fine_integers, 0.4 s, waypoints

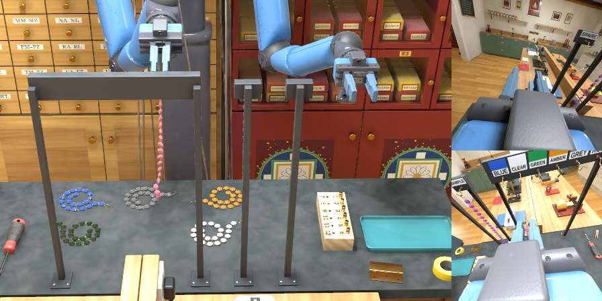R 556 -69 435, 94 -5 -34, -6 -100 0, 13. L 620 367 398, 100 -5 0, -5 -100 0, 34. Base. Camera 1995 -48 1213, -82 7 -57, 8 100 1
55590,-6869,43517,25426,-736,17866,1349,61952,36692,39822,21951,-587,21943,3448,0,0,0

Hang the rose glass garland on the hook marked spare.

56898,60,47788,22688,-690,21192,1081,61975,36726,39795,21953,-586,21935,3448,0,-2,-2
